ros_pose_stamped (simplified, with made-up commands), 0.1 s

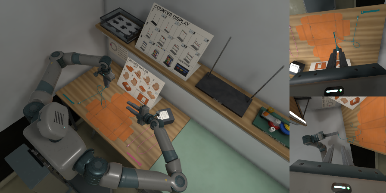R 526 -57 1184, 8 96 -28, -37 -23 -90, 30. L 587 219 1103, 1 2 -100, -2 100 2, 11. Base. Camera -22 -488 2308, 50 29 -82, 63 -77 11
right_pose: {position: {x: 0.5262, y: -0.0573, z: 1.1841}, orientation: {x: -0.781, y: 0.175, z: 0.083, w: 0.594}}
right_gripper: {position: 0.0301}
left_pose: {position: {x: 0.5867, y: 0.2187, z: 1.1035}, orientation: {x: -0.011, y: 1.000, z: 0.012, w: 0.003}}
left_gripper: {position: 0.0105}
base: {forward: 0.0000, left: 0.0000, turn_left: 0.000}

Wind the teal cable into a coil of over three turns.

right_pose: {position: {x: 0.5161, y: -0.0099, z: 1.1917}, orientation: {x: -0.733, y: 0.052, z: 0.024, w: 0.678}}
left_pose: {position: {x: 0.5650, y: 0.1569, z: 1.1489}, orientation: {x: -0.007, y: 1.000, z: 0.006, w: 0.000}}
left_gripper: {position: 0.0000}
